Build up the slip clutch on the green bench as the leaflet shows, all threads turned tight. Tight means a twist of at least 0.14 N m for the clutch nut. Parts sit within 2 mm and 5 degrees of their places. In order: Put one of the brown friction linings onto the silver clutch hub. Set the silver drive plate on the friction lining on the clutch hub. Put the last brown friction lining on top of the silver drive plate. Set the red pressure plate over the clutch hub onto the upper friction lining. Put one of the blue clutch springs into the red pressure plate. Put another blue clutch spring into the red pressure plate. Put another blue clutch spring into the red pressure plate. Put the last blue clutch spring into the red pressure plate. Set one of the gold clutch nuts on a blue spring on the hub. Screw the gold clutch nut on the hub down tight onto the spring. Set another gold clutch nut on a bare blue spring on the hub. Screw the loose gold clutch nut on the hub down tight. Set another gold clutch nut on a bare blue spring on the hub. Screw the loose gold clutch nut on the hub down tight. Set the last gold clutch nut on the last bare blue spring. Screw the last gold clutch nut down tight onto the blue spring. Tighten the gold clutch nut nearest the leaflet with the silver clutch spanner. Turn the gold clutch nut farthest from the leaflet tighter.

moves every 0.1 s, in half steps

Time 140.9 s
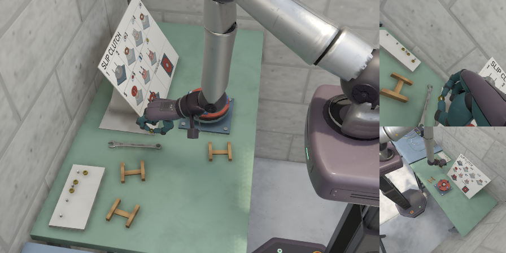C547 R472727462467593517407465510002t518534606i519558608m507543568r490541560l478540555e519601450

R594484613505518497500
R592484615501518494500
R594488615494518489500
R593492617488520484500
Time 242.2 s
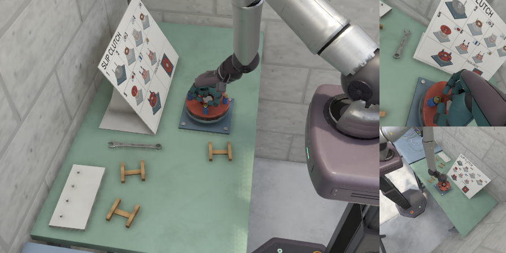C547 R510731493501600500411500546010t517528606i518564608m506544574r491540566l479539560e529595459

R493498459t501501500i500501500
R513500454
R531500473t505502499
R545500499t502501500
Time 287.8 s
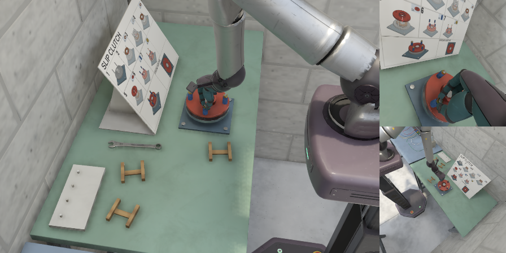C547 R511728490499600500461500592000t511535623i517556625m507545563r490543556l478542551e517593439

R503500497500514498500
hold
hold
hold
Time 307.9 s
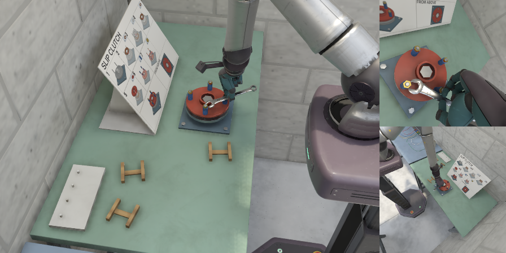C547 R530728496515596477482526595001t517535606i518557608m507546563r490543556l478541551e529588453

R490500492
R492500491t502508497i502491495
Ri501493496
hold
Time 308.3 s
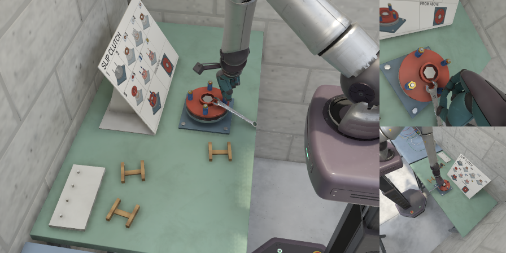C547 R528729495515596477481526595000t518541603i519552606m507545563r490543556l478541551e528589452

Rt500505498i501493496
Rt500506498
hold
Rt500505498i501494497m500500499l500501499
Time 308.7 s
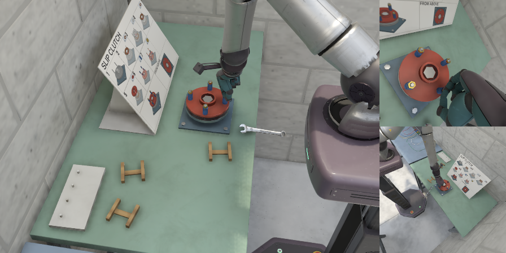C547 R528729495515596477481526595000t518542604i519552607m507545563r490543556l478541551e528589452

Rt500500501i500498499m500501498r500501498
Rt500498501i501500500m500499500r499500500l500500501
Rm500499503r500499502l501499502
Ri500499499m500498505r500498504l501498503
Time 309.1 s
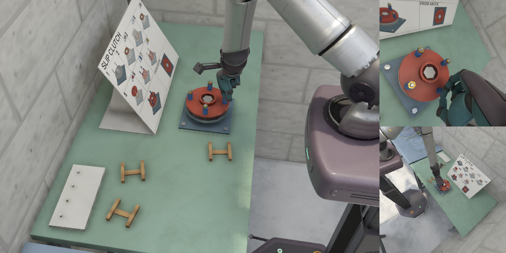C547 R528729495515596477481526595000t518540605i520552608m507545562r490543556l478542551e528589452

Rt500501500i500498499m500499505r500499504l501499503
Rt501505498i501495497
Rt501508496i501492495m500501500r500500499l500501500
Rt500504498i500496497m500500497r500501497l500501498
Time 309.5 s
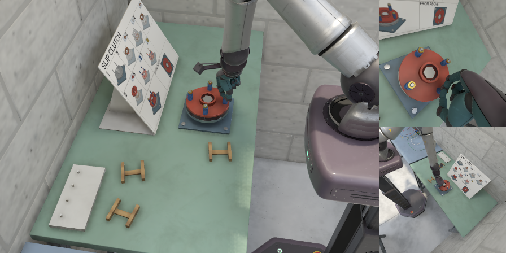C547 R528729495515596477481526595000t518541605i523551607m507544567r490542559l478541554e528589452

Rt500499501i498500500m500500497
Rm500500499r500500499
Rm500500501r500499501l501499501
Rm500500502r500499502l501499502
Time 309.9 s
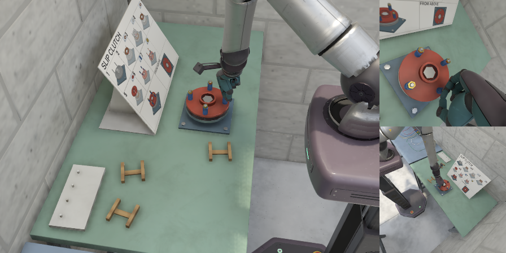C547 R528729495515596477481526595000t518540605i519552608m507544565r490542558l479541553e528589452

Rm500500503r500499502
Rr500500502
R506480501t500499500i500501500m500500502r500500502l500500502
R511454502t500493501i499508500m500499503r500500503l501499503
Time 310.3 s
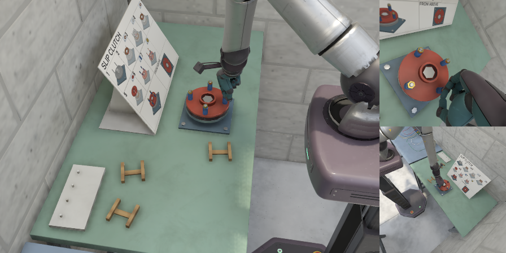C547 R529728495516596477481526595000t518540606i519552608m507544568r490541560l479540554e528588452

R537444512t500490502i498513500m499499505r500500504l500499504
R573450525500502502500t500489501i498512500m499500505l500499504
R606468537502504502500m500500504l500500502
R619480542502504502500r500500502l500500502
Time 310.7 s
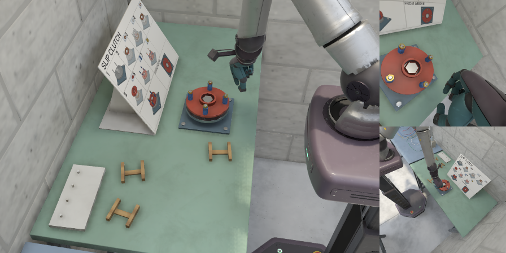C547 R541719500515596477482525595011t517528607i517566608m506543574r490541564l479539559e538580455

R622488543502504502500i500501500m500500501
R622492543502504502500r500499501
R624492543500504502500r500499501
R624492543502504502500
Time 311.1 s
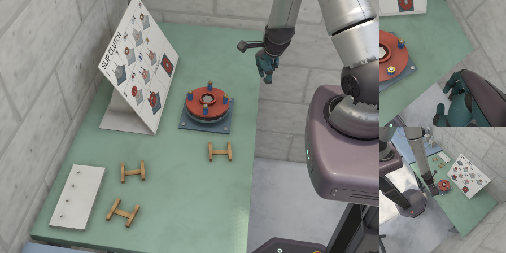C547 R562718507513597478484524596012t518527607i517566608m506543574r490541566l478539560e558577467

R617492540502504502500
R608494536
R590494530502502502500
R573494525500502502500
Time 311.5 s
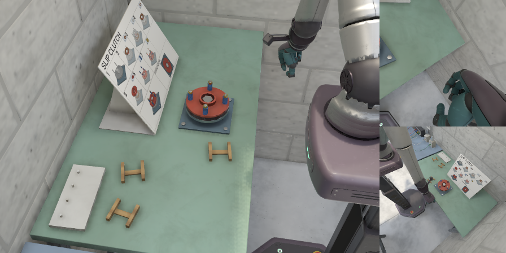C547 R579717514512597479486523596012t518527607i517566608m506543574r490540566l478539560e578576473

R548496516
R526498507
hold
R502498498502500500500
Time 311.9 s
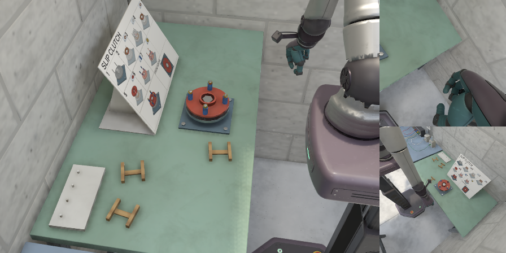C547 R584717516511597478486523596012t518527607i517566608m506543574r490540566l478539560e585576474

R500498498
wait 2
R500500498
hold
R497500497
R497500497
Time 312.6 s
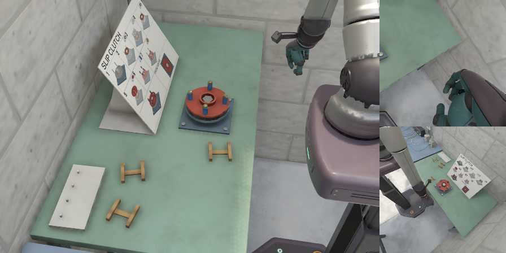C547 R584717516512597479486523596012t518527607i517566608m506543574r490540566l478539560e585576474

hold
hold
hold
E509502
E530505
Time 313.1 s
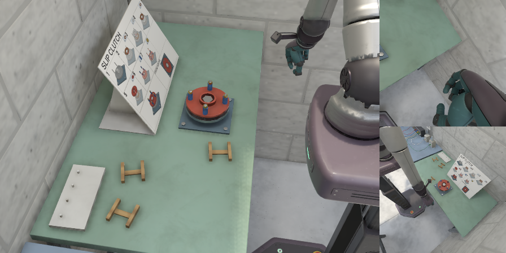C547 R583717515512597479486523596012t518527607i517566608m506543574r490540566l478539560e585576474

E560510
E592516
E621521
E642524
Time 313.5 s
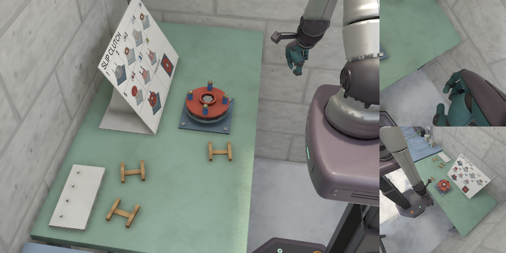C547 R583717515512597479486523596012t518527607i517566608m506543574r490540566l478539560e585576474

E655526
E658527
E651526
E635523
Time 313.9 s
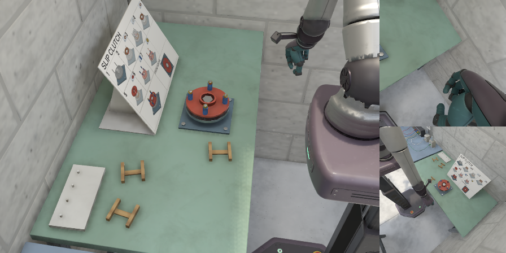C547 R583717515512597479486523596012t518527607i517566608m506543574r490540566l478539560e585576474

E611519
E580514
E546508
hold
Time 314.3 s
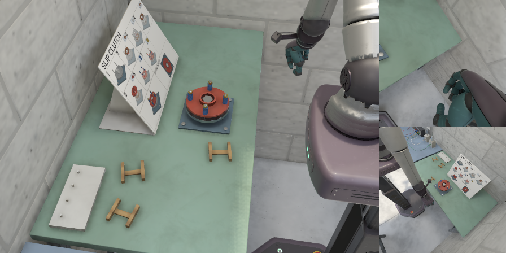C547 R583717515512597479486523596012t518527607i517566608m506543574r490540566l478539560e585576474

hold
hold
hold
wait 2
B500501500
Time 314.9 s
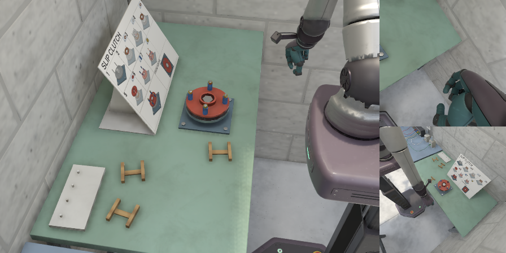C547 R583717515512597479486523596012t518527607i517566608m506543574r490540566l478539560e585576474

B497506500
B493516500
B488527500
B484537500
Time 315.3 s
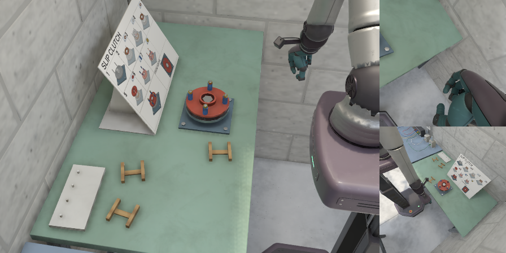C547 R585717507512597479486523596012t518527607i517566608m506543574r490540566l478539560e586576467

B480545500
B477551499
B475556499
B474559500
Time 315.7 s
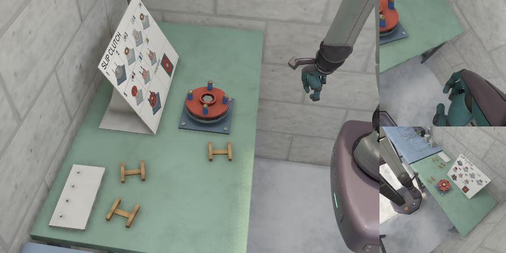C547 R591717486512597479486523596012t518527607i517566608m506543574r490540566l478539560e592576444

B474561500
B474560499
B475557499
B477552500
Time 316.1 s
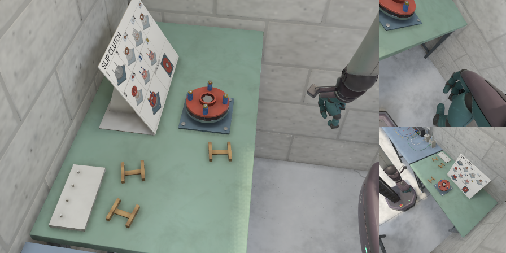C547 R599717455512597479487522597012t518527607i517566608m506543574r490540566l478539560e599576417

B479546500
B483538500
R499500503 B487529500
B492519500
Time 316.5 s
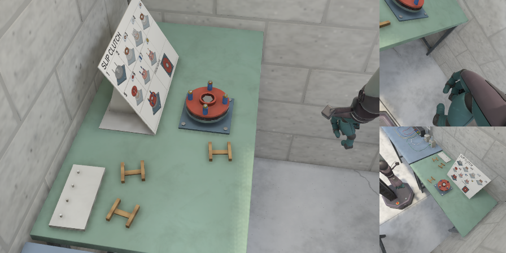C547 R603717439511597479487522597012t518527607i517566608m506543574r490540566l478539560e604576399

B496509499
hold
hold
hold
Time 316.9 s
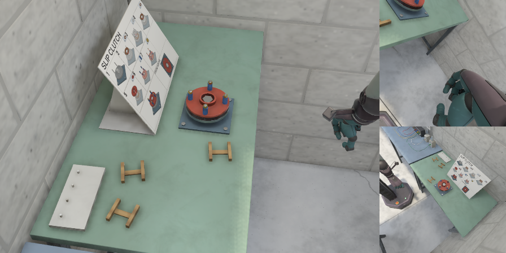C547 R603717438512597479487523597012t518527607i517566608m506543574r490540566l478539560e604576396

hold
hold
E497499
E482498
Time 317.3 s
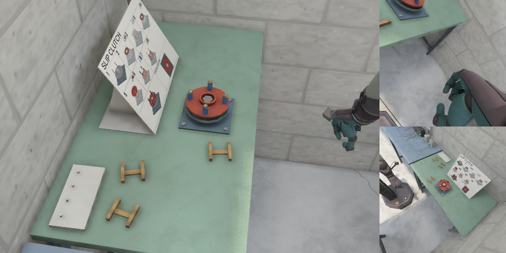C547 R604717438512597479487523597012t518527607i517566608m506543574r490540566l478539560e604576396

E456495
E426491
E396487
E371483
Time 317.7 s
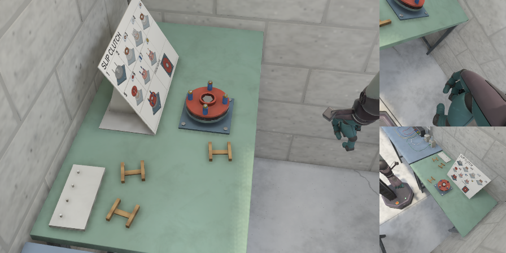C547 R604717438512597479487523597012t518527607i517566608m506543574r490540566l478539560e604576396

E352481
E341480
E337479
E341480
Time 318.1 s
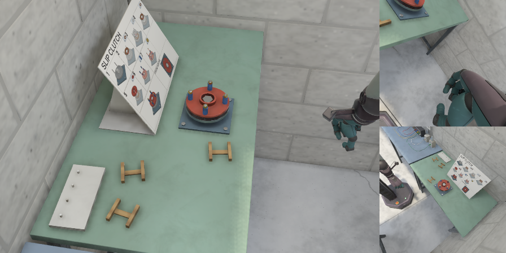C547 R604717438512597479487523597012t518527607i517566608m506543574r490540566l478539560e604576396

E352481
E372484
E397487
E428491
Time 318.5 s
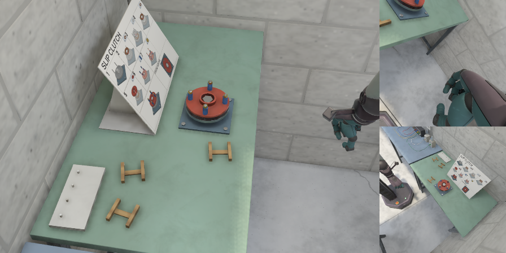C547 R604717438512597479487523597012t518527607i517566608m506543574r490540566l478539560e604576396

hold
hold
hold
hold
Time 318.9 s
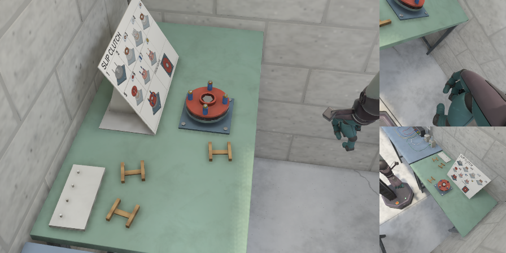C547 R604717438512597479487523597012t518527607i517566608m506543574r490540566l478539560e604576396

hold
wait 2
B500498500
B501494500
B503486500
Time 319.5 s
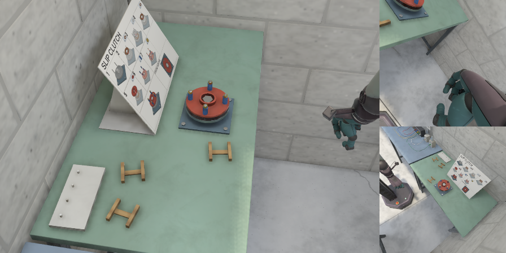C547 R604717439512597479487522597012t518527607i517566608m506543574r490540566l478539560e605576397

B505477500
B506468500
B507460500
B508453500
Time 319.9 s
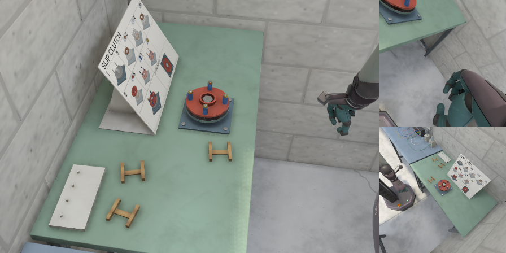C547 R603717452512597479487522597012t518527607i517566608m506543574r490540566l478539560e604576410

B509448500
B510443500
B511439501
B512436501
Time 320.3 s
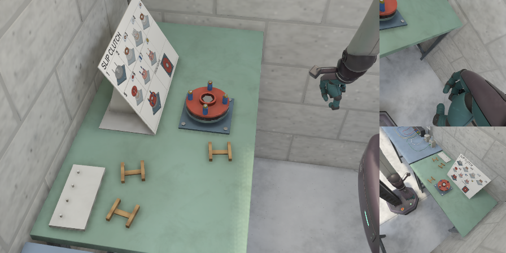C547 R603717480512597479487522597012t518527607i517566608m506543574r490540566l478539560e604576435

B512434500
B512434500
B511434500
B511436500
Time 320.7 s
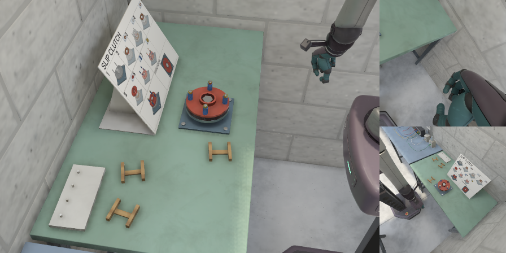C547 R603717510512597479487523596012t518527607i517566608m506543574r490540566l478539560e604576464

B511439500
B511444500
B509449500
B508455501
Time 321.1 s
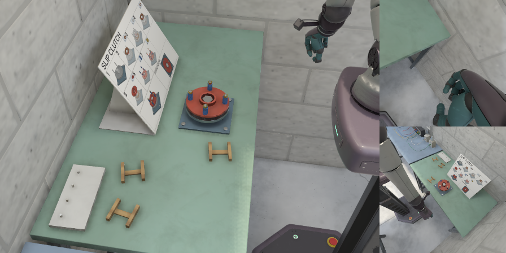C547 R602717534512597479487523596012t518527607i517566608m506543574r490540566l478539560e604576490

B507462501
B506470500
B504478500
B502487500
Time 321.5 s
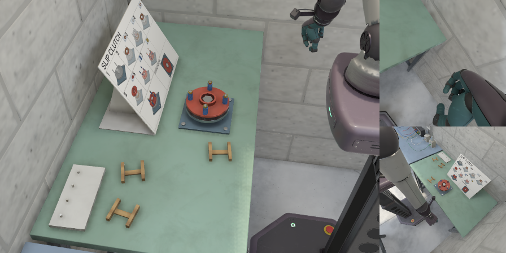C547 R602717546512597479486523596012t518527607i517566608m506543574r490540566l478539560e603576504

hold
hold
hold
hold
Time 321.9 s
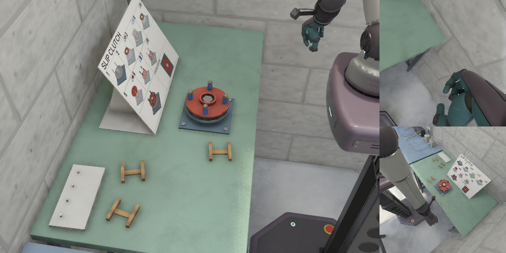C547 R602717546512597479486522597012t518527607i517566608m506543574r490540566l478539560e603576505

hold
hold
hold
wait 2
R501502497
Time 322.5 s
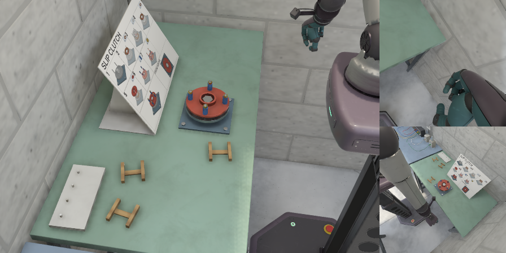C547 R602717547512597479486523596012t518527607i517566608m506543574r490540566l478539560e603576505

R501510497e500510500
R501518497e500518500
R499526498e499528498
R499532498e499534498
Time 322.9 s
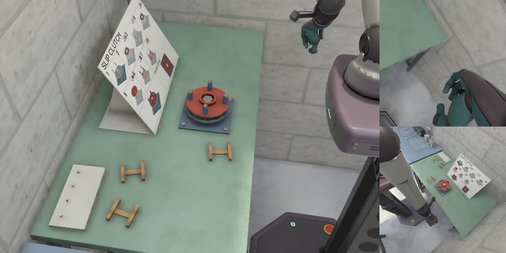C547 R602719547512597479486523596012t518527607i517566608m506543574r490540566l478539560e603579505

R499540498e499542498
R499548498e500548500
R501556497e502556504
R501562497e501562506
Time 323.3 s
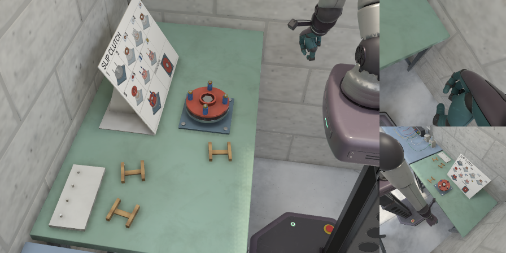C547 R602727547512597479486523596012t518527607i517566608m506543574r490540566l478539560e603587505

R502562499e501562506
R500558500e499558503
R499554498e501556502
R501552497e500554500
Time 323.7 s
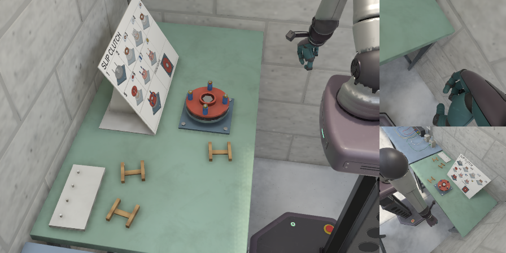C547 R602738547512597479486523596012t518527607i517566608m506543574r490540566l478539560e603597506

R501552497e500554500
R501552497e500554500
R499550498e499552498
R499552498e500552500
